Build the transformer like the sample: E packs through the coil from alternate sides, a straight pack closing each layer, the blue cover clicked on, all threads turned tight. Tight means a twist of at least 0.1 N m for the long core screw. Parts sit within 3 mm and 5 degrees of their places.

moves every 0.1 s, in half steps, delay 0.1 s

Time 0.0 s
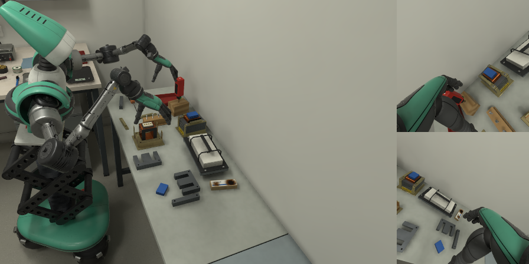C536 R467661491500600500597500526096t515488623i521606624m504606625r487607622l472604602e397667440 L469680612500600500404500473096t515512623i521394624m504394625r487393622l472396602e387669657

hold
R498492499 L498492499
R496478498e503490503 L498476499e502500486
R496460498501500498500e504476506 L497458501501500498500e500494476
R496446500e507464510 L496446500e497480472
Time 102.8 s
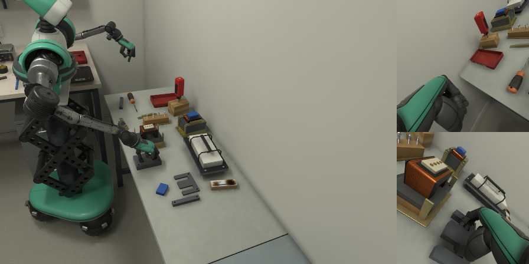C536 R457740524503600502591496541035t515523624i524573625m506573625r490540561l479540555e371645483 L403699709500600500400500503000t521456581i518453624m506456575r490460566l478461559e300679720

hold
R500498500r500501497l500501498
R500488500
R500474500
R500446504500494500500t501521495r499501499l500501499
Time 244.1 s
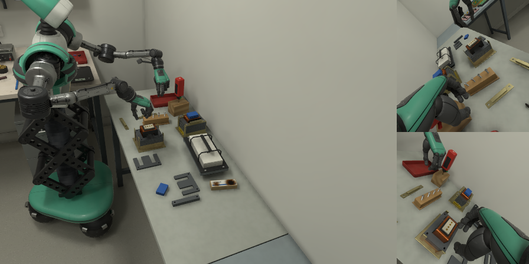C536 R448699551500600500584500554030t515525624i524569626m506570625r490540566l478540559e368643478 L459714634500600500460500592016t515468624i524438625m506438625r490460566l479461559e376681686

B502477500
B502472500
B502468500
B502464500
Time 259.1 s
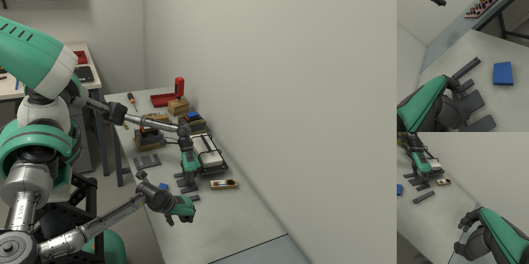C536 R499699407500600500584500554030t515525624i524569626m506570625r490540566l478540559e419643334 L505743495500600500462500593024t515472623i524433625m506431624r490459557l478459552e419691542

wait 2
L497504501r500498499l500499499
L497500501
L499494502500502500500
L499488502
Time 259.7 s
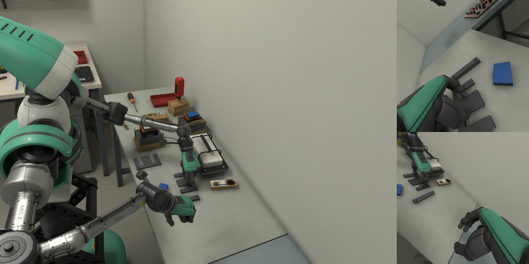C536 R499699407500600500584500554030t515525624i524569626m506570625r490540566l478540559e419643334 L505743495500600500463500593024t514471623i524434625m507431624r490457556l478458551e419691543

L500480500
L500474500
L500482500
L500488500
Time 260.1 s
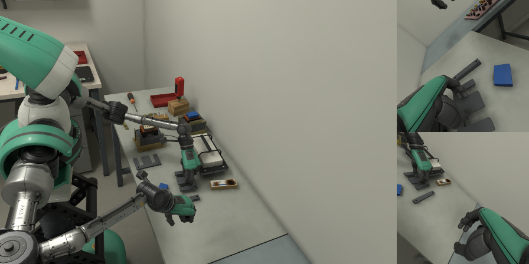C536 R499699407500600500584500554030t515525624i524569626m506570625r490540566l478540559e419643334 L504740495500600500463500593024t514471623i524434624m507430624r490457556l478458551e419691544

hold
hold
L497476503500498500500
L491456509500494500500
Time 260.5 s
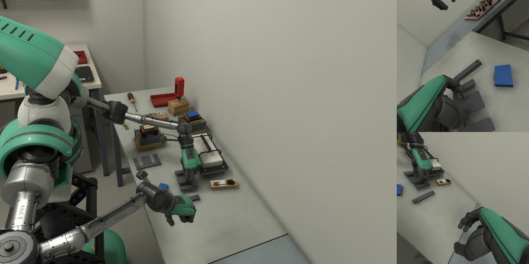C536 R499699407500600500584500554030t515525624i524569626m506570625r490540566l478540559e419643334 L504736495500600500462500593024t513471623i523435624m507430625r490457556l478458551e419691544

L479448532500484500500
L462456553500474500500
L455460565500468500500
L455460565500466500500e436494563
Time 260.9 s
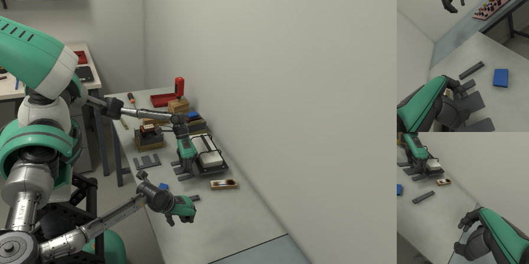C536 R499699407500600500584500554030t515525624i524569626m506570625r490540566l478540559e419643334 L497727507500600500445500583024t513471623i523435624m507430625r490457556l478458551e409691555

L456460563500466500500e436488559
L456462563500468500500e436484552
L456460563500468500500
L456460563500468500500
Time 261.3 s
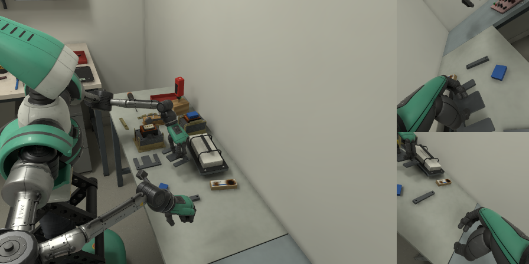C536 R499699407500600500584500554030t515525624i524569626m506570625r490540566l478540559e419643334 L489720519501600500428501570024t513471623i523435624m507430625r490457556l478458551e395688566

L456460563500468500500
L456460563500466500500
L455462565500466500500
L455466565499466502500
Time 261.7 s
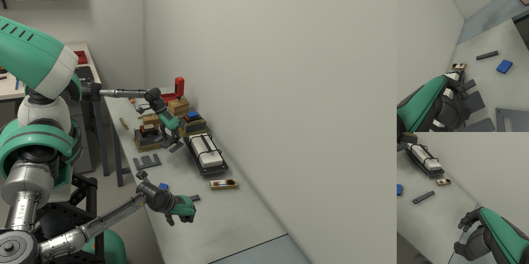C536 R499699407500600500584500554030t515525624i524569626m506570625r490540566l478540559e419643334 L479713533502600500413502550024t513471623i523435624m507430625r490457556l478458551e381681575

L454478567500466500500
L452490571500464500500
L450496570500464500500
L453496569500464500500
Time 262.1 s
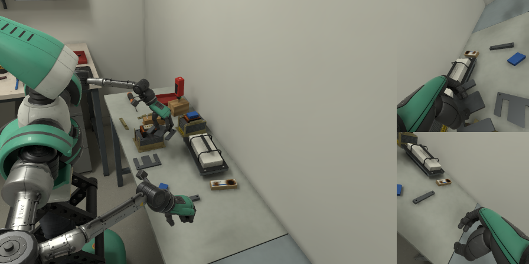C536 R499699407500600500584500554030t515525624i524569626m506570625r490540566l478540559e419643334 L468710549502600499402502522024t513471623i523435624m507430625r490457556l478458551e365667582

L459496560500470500500
L464496550502474501500e482316510
L467496544502474501500
L462494559502470501500
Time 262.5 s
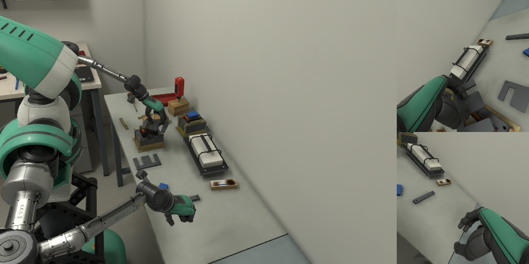C536 R499699407500600500584500554030t515525624i524569626m506570625r490540566l478540559e419643334 L461710559502600500400502504024t513471623i523435624m507430625r490457556l478458551e359633584

L453496569500466500500
L449496573501462498500
L450498571501462498500
L453506569500464500500
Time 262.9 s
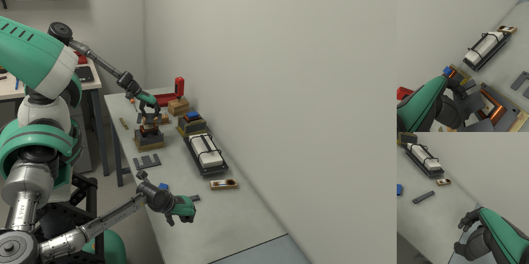C536 R499699407500600500584500554030t515525624i524569626m506570625r490540566l478540559e419643334 L451710574503600501403503478024t513471623i523435624m507430625r490457556l478458551e354618578

L457520564502468501500
L467544549502474501500
L479562532500482500500
L488560517
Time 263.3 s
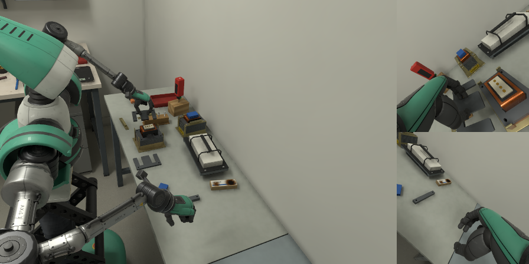C536 R499699407500600500584500554030t515525624i524569626m506570625r490540566l478540559e419643334 L444719585503600501409503459024t513471623i523435624m507430625r490457556l478458551e350622579

L496542505
L500520500502500501500
hold
hold
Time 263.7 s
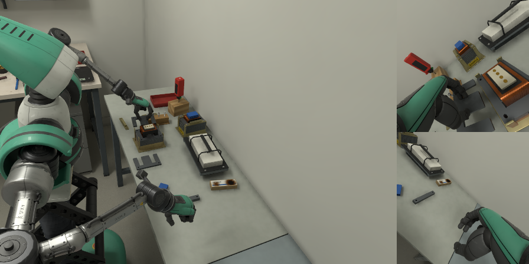C536 R499699407500600500584500554030t515525624i524569626m506570625r490540566l478540559e419643334 L443725586503600501409503458024t513471623i523435624m507430625r490457556l478458551e351627580

hold
hold
L498496499498498499500
L498498499492486498500
L499500497486474498500
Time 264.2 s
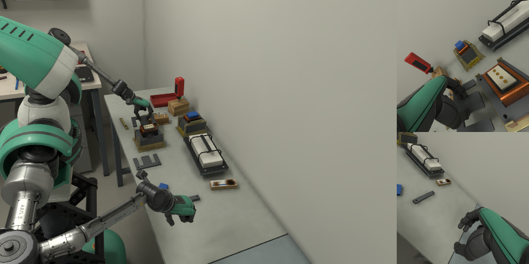C536 R499699407500600500584500554030t515525624i524569626m506570625r490540566l478540559e419643334 L443726586503600498412502452024t513471623i523435624m507430625r490457556l478458551e351627580

L502502492486472498500
L501502487490478498500
L499500484495488497500
L496498485498498499500
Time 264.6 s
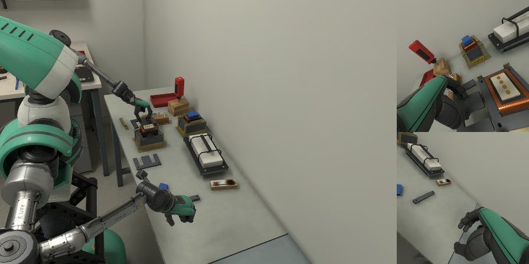C536 R499699407500600500584500554030t515525624i524569626m506570625r490540566l478540559e419643334 L443726583506600492419500441024t513471623i523435624m507430625r490457556l478458551e351630581

L501498489500508500500
L507498490500516500500
L510498487500514500500
L508496486
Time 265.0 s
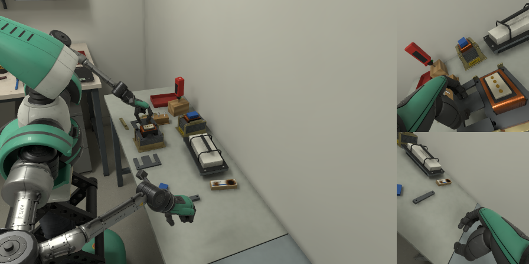C536 R499699407500600500584500554030t515525624i524569626m506570625r490540566l478540559e419643334 L444727581505600491415500447024t513471623i523435624m507430625r490457556l478458551e351630581

L507496485500502500500
L506494487
L507494485
L508496484
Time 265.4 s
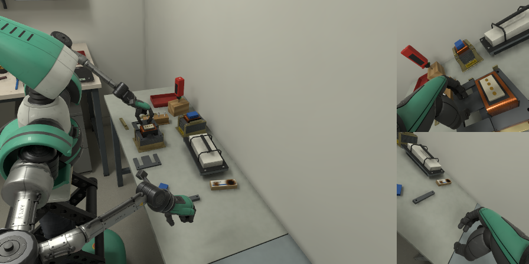C536 R499699407500600500584500554030t515525624i524569626m506570625r490540566l478540559e419643334 L446726578505600491415500448024t513471623i523435624m507430625r490457556l478458551e352631582

L508496482
L509494480
L510494478
L509494480
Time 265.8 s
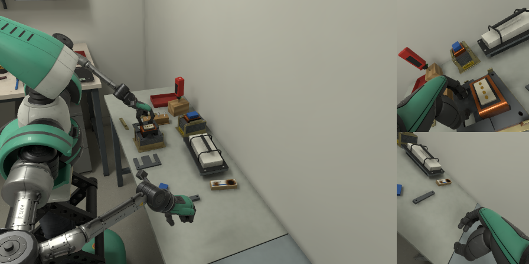C536 R499699407500600500584500554030t515525624i524569626m506570625r490540566l478540559e419643334 L448726574505599491414500448024t513471623i523435624m507430625r490457556l478458551e353634582

L506496487
hold
hold
hold
L498500499t505472489i498512496m498514495r500500501l500500501
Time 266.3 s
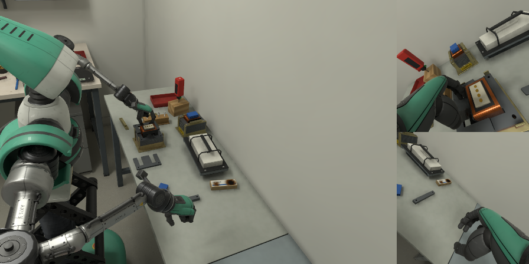C536 R499699407500600500584500554030t515525624i524569626m506570625r490540566l478540559e419643334 L449726573505599491414500448024t513471623i523435624m507430625r490457556l478458551e353635583

L498502499t503487497i499503499m499507498r500501502l501501503
Lt502504501i500494501m499498500r500502505l501502507
L500498500t502510501i501491501m500495500r500502508l500502504
Lt502512501i501490501m500494501l500501502
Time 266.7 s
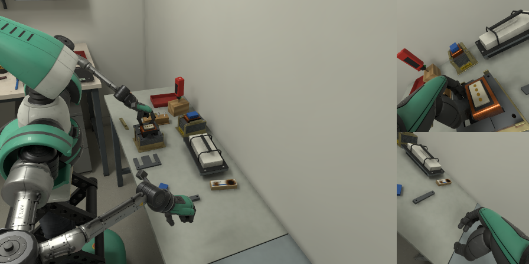C536 R499699407500600500584500554030t515525624i524569626m506570625r490540566l478540559e419643334 L449726573505599491414500448030t515474624i523430625m506429625r490459561l478460556e353635583

Lt500508500i501495500r500501505l500500502
Lt500502500i500499500m500499500r500500502
L499500502r500500501
L492492514502498501500l501500501
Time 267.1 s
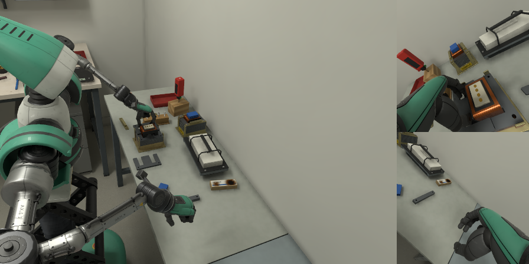C536 R499699407500600500584500554030t515525624i524569626m506570625r490540566l478540559e419643334 L449726573505599491414500448041t515481624i524425625m506425625r490460566l478460558e353635583

L483486527505498503500
L476490542506496505500l500500501
L475502550508494506500
L479516545508494506500
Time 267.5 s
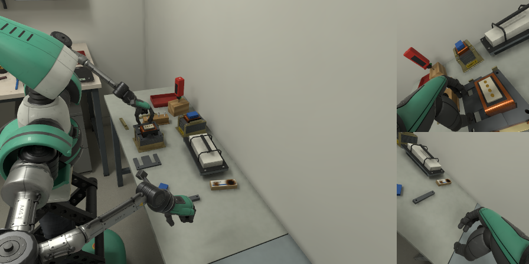C536 R499699407500600500584500554030t515525624i524569626m506570625r490540566l478540559e419643334 L444725581502600496416500446041t515481624i524425625m506425625r490460566l478461559e352630581

L485524533507496503500
L497522507
L508516484
L514508469
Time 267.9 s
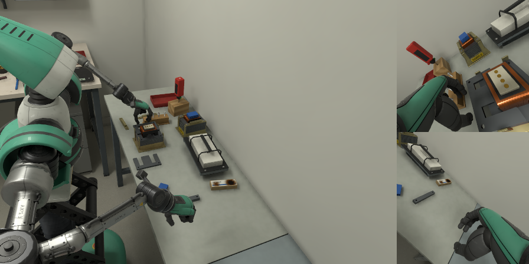C536 R499699407500600500584500554030t515525624i524569626m506570625r490540566l478540559e419643334 L443730584501600499417500444041t515481624i524425625m506425625r490460566l478461559e353633582

L516500465
L516498465
L515500467
L510500478
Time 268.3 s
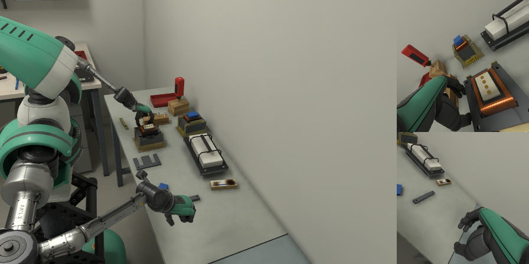C536 R499699407500600500584500554030t515525624i524569626m506570625r490540566l478540559e419643334 L446730577501600499417500444041t514481624i523425625m506425625r490460566l478461559e354638583

hold
L500498500
L500498500t502501500
hold
L499496502t502498500i500503500m500503500
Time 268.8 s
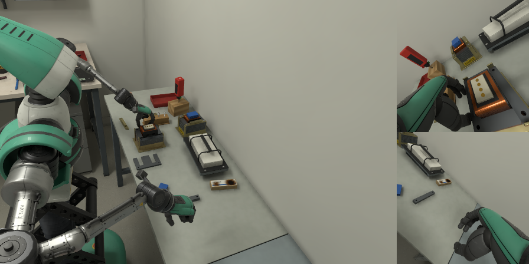C536 R499699407500600500584500554030t515525624i524569626m506570625r490540566l478540559e419643334 L447730576501600499417500444041t514481624i524425625m506425625r490460566l478461559e355639583

L492486516t501495500i500505500m500505500
L487468527i500505500
L493440515501504503500t500496500i500504500m500504500
L507420490499510502500t500496499
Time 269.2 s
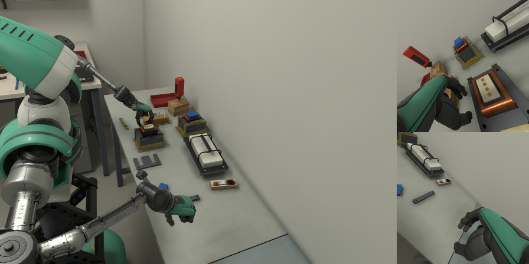C536 R499699407500600500584500554030t515525624i524569626m506570625r490540566l478540559e419643334 L445725579500600499417500444032t515477624i523430625m506430625r490460566l478461559e352631582

L524430456499522502500t501482496i499509498m500509498r500500498l501500498
L541454429499532502500t500499500i500501500m500501500r500501500l501500500
L552478411499536502500t500492499i500505499m500505499r500500499l501500499
L557492405499538502500t499508502i501496501m500496501r500500501l500500501
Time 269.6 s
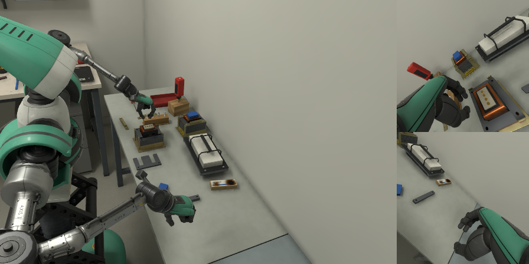C536 R499699407500600500584500554030t515525624i524569626m506570625r490540566l478540559e419643334 L453712566499600499407499463018t516469623i523435625m506435624r490460565l479461558e354634583

L558500403498540504500m500497501
L558504403498540504500
L556508402499540502500
L558510403500540500500
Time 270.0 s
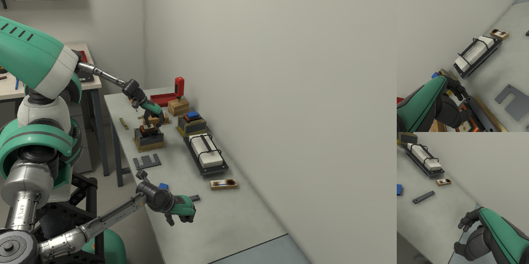C536 R499699407500600500584500554030t515525624i524569626m506570625r490540566l478540559e419643334 L464712547496600499401496488026t515474624i524432625m506432625r490460566l479461559e367661583

L558514401499540502500
L558514401501538503500
L557514401502540501500e591558460
L556514402500540500500e588542457
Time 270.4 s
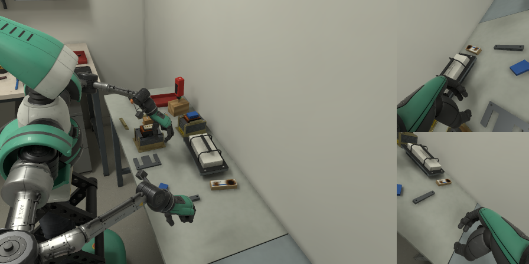C536 R499699407500600500584500554030t515525624i524569626m506570625r490540566l478540559e419643334 L476715526494600501402494518027t515474624i524432625m506432625r490460566l479461559e386679575

L556516402499540502500
L556514402499538502500
L556514402500538500500
L556514402500540500500
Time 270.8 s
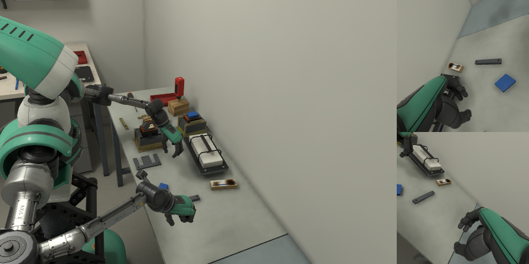C536 R499699407500600500584500554030t515525624i524569626m506570625r490540566l478540559e419643334 L488718505493600503411493546027t515474624i524432625m506432625r490460566l479461559e405685563

L556514402500540500500
L558514403500538500500
L558514403500538500500
L557514401500538500500
